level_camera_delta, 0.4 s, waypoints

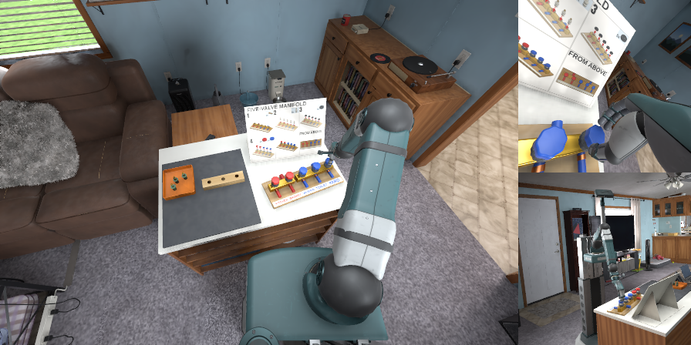R 354 823 633, 0 100 0, 32 0 95, 35, tips 15 22 124, 24 72 125, 7 72 125. Base. Head 0 56. Camera 1746, 0 83 56, 100 0 0

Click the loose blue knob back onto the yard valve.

R500515500500501500498t500504499i500500500m499499499 B500500500 E499500
